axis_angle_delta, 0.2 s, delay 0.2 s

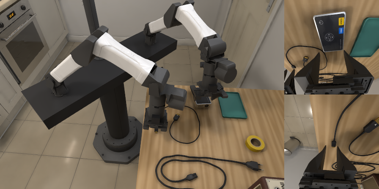R 486 -111 31, 14 -21 -97, 78 63 -3, 34. L 548 135 51, 21 -16 -96, 67 74 2, 75. Camera 780 -448 681, -51 47 -72, 69 72 -2

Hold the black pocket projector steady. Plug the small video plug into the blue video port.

right position: 0.0 1.0 -0.7; rotation: 0.41 -0.06 0.91 1.4
left position: 0.0 1.0 -0.8; rotation: -0.22 0.89 0.41 1.2
